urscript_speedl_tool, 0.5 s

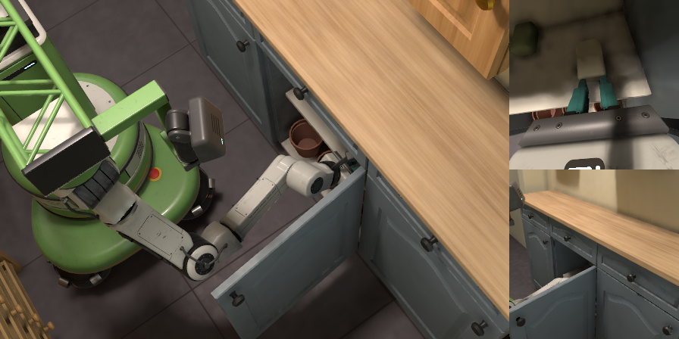R 105 1768 775, 63 65 43, 57 0 -82, 24. Camera 1793, -9 91 40, 99 10 0

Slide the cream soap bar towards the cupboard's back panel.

speedl(in_tool([0.075, 0.000, 0.089, 0.00, 0.00, 0.00]), a=5)
rq_move(190)
